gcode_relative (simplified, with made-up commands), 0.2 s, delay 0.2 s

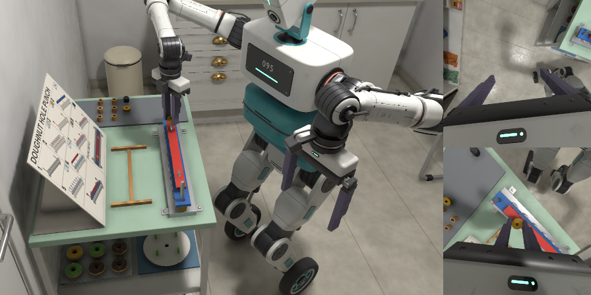R 379 -185 119, 0 0 -100, -17 98 0, 29. L 430 449 300, 0 0 -100, 0 -100 0, 128. Base. Camera 998 816 972, -50 -59 -64, -79 61 6

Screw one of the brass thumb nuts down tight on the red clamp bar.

T1 G91 G1 X0.1 Y0.0 Z-3.2 A0.0 B0.0 C0.0 S18.2
